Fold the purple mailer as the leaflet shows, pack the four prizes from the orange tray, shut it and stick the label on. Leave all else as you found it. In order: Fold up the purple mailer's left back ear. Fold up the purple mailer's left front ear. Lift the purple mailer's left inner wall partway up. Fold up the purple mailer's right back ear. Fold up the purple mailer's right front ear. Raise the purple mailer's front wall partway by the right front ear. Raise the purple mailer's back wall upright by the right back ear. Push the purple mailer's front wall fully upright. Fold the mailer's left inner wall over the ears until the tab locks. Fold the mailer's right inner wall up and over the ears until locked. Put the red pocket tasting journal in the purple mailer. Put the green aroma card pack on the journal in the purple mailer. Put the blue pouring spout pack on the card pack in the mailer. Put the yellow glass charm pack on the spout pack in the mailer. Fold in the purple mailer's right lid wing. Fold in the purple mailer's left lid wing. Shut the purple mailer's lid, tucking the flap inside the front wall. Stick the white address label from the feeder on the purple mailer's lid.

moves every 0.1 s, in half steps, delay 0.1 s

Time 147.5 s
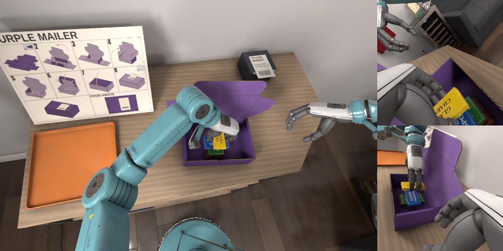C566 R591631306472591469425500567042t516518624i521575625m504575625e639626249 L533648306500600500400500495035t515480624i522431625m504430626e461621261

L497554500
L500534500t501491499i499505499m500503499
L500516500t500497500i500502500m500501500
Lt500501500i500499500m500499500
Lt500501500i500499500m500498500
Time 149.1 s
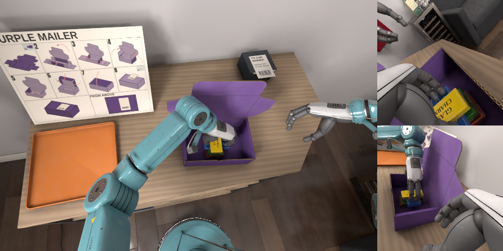C566 R591631306472591469425500567042t516518624i521575625m504575625e639626249 L533657306500600500400500495049t515485625i522421625m504421626e461625258

L487430501503474503500t500499500i500501500
R499500501500504503500t500501500i500499500m500499500 L482464502504452504500t500496500i500503500m500503500
R499504510496526518500t500505500i500498500 L479488502504438507500t500502500i500500501m500501500
R497506517493550535500t500501500i500499500 L479494502506430508500
R497510520492564542500t500505500i500497500m500498500 L477500500509426508500
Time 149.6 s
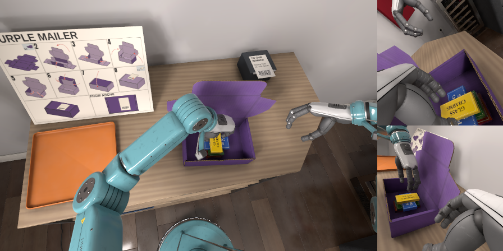C566 R590632308460587471435495576039t516520624i521574625m504575625e639627247 L529645307495600502409497460041t515481624i521424626m504424625e456623258

R497510520490566544500t499499500i500500501m500499500 L476502502509426508500
R494510520490566544500 L473504502507426507500
R493510518492566545500i500501500m500501500e451566430 L475506503507426507500
R493510516492564545500e436566431 L475506503506426508500e521500507
R492512517490564544500e423560435 L475506503507426510500e517478520
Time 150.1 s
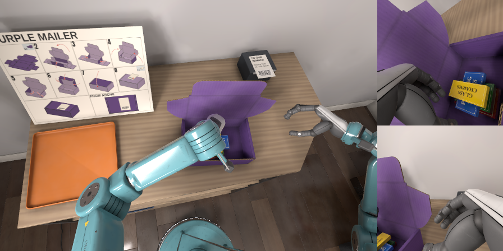C566 R587633314420560502493487599039t515520624i521574626m504574625e633643229 L522646307486599503454496411043t515482624i521424626m504424625e456627256

R490510518490566544500e408554443 L477508503509426508500e514462528
R490508524492562542500e395546458 L480518503507432507500e516460530
R488506550496540527500 L480548506504456504500e501482513
R482504581 L480578506e486510489
R481504599499502501500 L482590504
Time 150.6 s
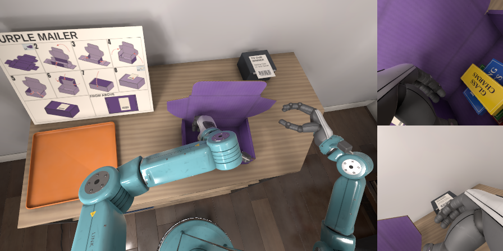C566 R584634325415534539542499591039t515520624i521574625m504574625e611655218 L516653308479598499506500400043t515482624i521424626m504424625e460621261

R485502595e512474579 L489584503
R492500559e522480549 L493564501
L496542499
L496526496i501499500
L496526496i501498500
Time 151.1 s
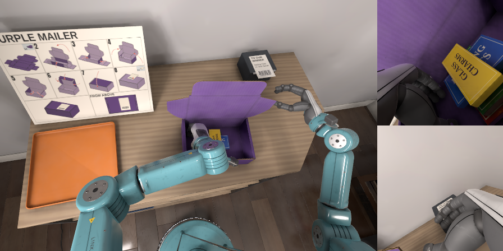C566 R582634340414534539542500591039t515520624i521574625m504574625e611651233 L514667309480598501506502400042t515482624i520426625m504424625e457626256

Li502498500
hold
Lt500500501
hold
Li502497501
R499502507
hold
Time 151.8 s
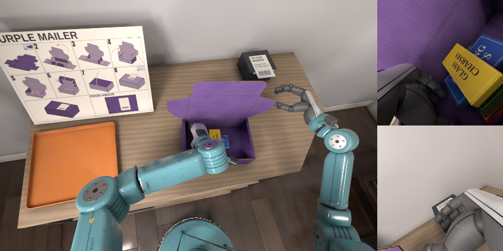C566 R582634340415534539542500591039t515520624i521574625m504574625e611651233 L513667309480598500506501400042t515482624i520425625m504424625e457626256

Li503497501
hold
L496526496497502503500i503496501
hold
R493502496 L499526496t498501500
R480502486500502500500
R477502478499504499500 Li502495502
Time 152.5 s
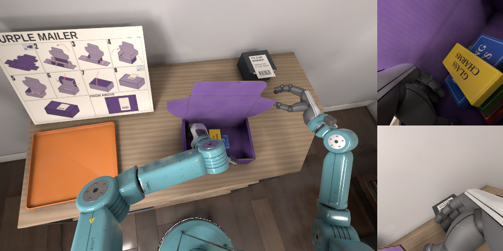C566 R581634339415534539542500591039t515520624i521574625m504574625e611651233 L513667309480598500507501400042t516482624i521425625m504424625e457626256

R487500473499506499500e493510473 Lt498501501
R491502469500506500500e507510465
R484502462500508500500t501498501e508510458
R476502459500510500500e500512455 Lt498502500i502494501
R466500461500512500500t502495501e490512456
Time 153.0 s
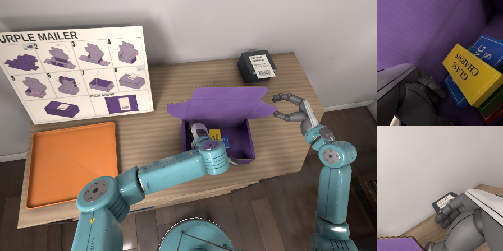C566 R577634330418535545548500588036t514523624i521574625m504574625e610654225 L513667309480598500507502400042t515482625i521426626m504424625e457626256

R456500471499498501500t502495501e506504477 Li503493501
R446500486499472501500t502495500 Lt498502500
R441502500500450500500m500499500 Li503493500
R441502506500442500500
R445502510500446500500t501500500m500499500 Li503492500
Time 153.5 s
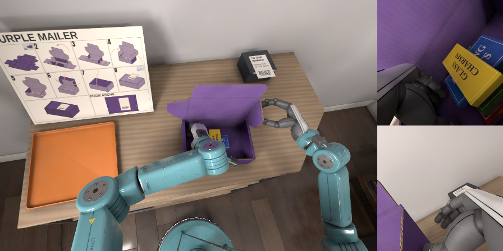C566 R566634324412534532534500594038t515520624i521574625m504574625e617652224 L513667309480598501507502400042t515482625i521426626m504424625e457626256

R448502513499452501500t501508499i500495499m500498499
R453500513499466501500t501517497i500490498m500496499
R463500512500484500500t502526493i499484496m500492498 Li502497501
R473502510t502516496i500491498m500495499 Lt499503500
R479502510i500492499m500495500 Li501498501
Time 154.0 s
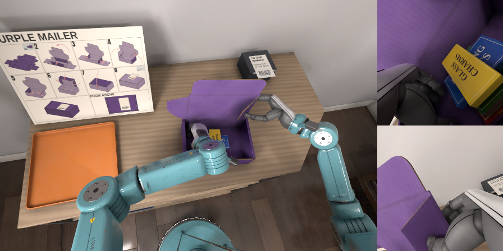C566 R553634325406535498498500600016t515535621i521565623m504568624e622645238 L514667309480598500506502400044t514482624i522422625m504424625e457626256

R483500511t500500501i500496500
R485502513t500500501i500496500 Li501498501
R489502511t500503500i500495499m500498499 Lt501498500i500501500m500501500
R493502507i500497499 Lt501493500i500504500m500502500
Ri500497500m500497500 Lt501489498i499507499m500503499
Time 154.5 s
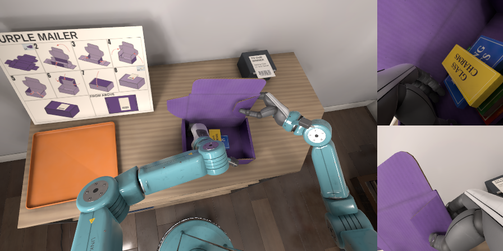C566 R550634327406534498498500600008t515538621i521559623m504564624e619645240 L514667309480598501506502400044t514482624i521422625m504424625e457626256

Rt501505499i500497500m500497500
Rt501508498i500495499m500496500 Lt502491499
Rt501511496i500493497m500496499 Lt501499500i500505500
Rt502513495i499491496 Lt501503501m500499501
Rt502515494i499489496m500497499 L493524493t501505501i501504500
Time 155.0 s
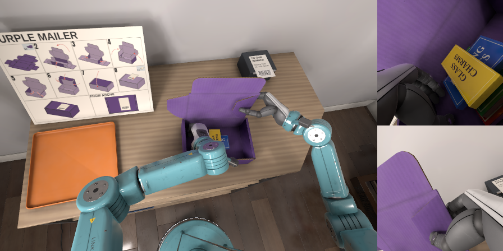C566 R550634328406534499498500600004t515540621i521559623m504560623e619645241 L514668309480598502505503400034t515473623i520423625m504426625e457626256

Rt502517493i499487495m500496499 Lt501506501i501503500
Rt502519492i500484494m500494498 Lm500499500
R501502501t501510496i500492497m500497499 Lt500507501
R504502499t500499500i499500500m500501500 Li500502500
R511502497i499501500m500502500
R521502496t500498500i500502500m500503500 Li500501501
R528502497t500498500i500502500m500503500 L497498492t500507502m500499500
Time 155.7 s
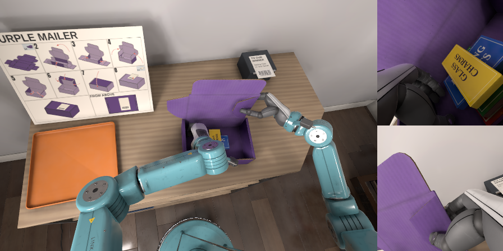C566 R551634327406534499498500600007t515538622i520560624m504561623e620645240 L514668309480598501506503400035t515474623i521424624m504425625e457626256

R531502497t500498500i500502500m500503500 L503454489t500509502i500499501m500498500
R541500498t500488501i500510501m500510501 L511410491t500507501i500499500m500496500e513464527
R557498497t500481501i500516500m500512501 L518388490t500505500i500497500e516450535
R569500498t500481501i501515500m500510501 L515406467499500496500t500496500i500502500m500501500e506460525
R571502500t500490501i500506500 L511438429500500489500t501488499i500507500m500504500e490488504
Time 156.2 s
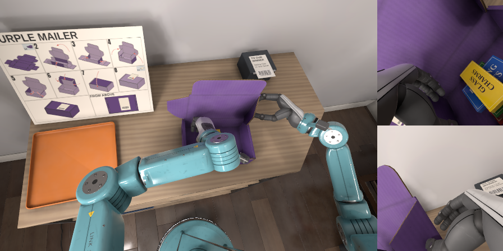C566 R563634326406535499499500600034t515524623i521573625m504572625e626643237 L516650306480598499506500400048t515484625i521421625m504421625e458620261

R552502478497498483500i500500501 L495462408500500477500t500497500i500504500e460502489
R518504442495494451500 L474474410496498465500t501490498i500507499m500504500e422494476
R491506415492490428500 L443482432490496451500t500504500i500499500m500501500e375494450
R484506408494490421500 L409486461484496436500e335502399
R482510407492492419500m500501501e526458534 L397490488488492429500t499506501e335514357
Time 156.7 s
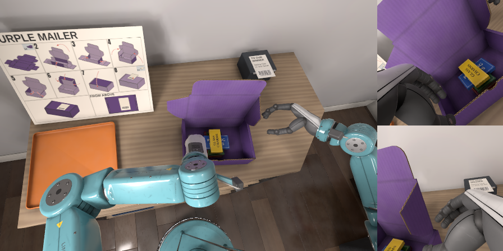C566 R571636313425566493495505600043t515517624i521576626m504575625e639636234 L510641287511599496506495400034t516476624i521428625m504427625e443618256

R482510407492492419500e500464554 L403488513501484431500e365506344
R473512417497492421500 L420490536512474436500
R453516434502494424500 L437492558522466440500
R433516462508494432500 L450494565525464446500
R421512492514496446500e393478600 L459496558524468453500
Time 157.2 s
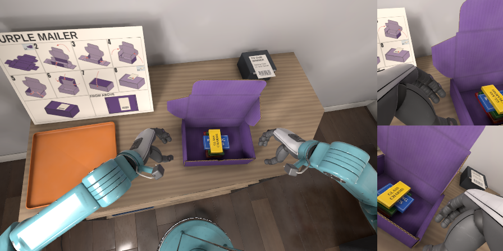C566 R565641292486598490496510599043t515517624i521576626m504576626e636628249 L491637295564576511522495403040t515481625i521426625m504426625e412619222

R418512509517496457500e413432600 L468498550522472457500
R437518539515496465500e443402589 L471498555522470457500
R465526584508498474500e466418560 L468498567525466452500
R488544595501500487500e482466524 L474500578520470460500
R500570568499498496500e497508497 L486502588510484479500
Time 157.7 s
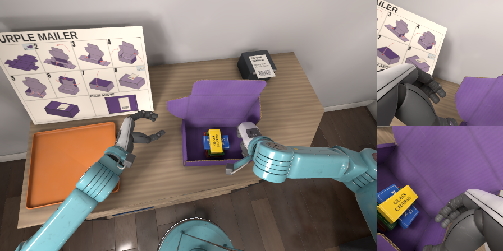C566 R551646304520598501495499600043t515517624i521576626m504576626e615612272 L482635312581540544548500412040t515481625i521426625m504426625e416629209

R507592535499498499500e506530483 L498498596
R510600513e511538477 L502498598
R510588504e510534479 L502500575
R508564500 L502500538
R506536497
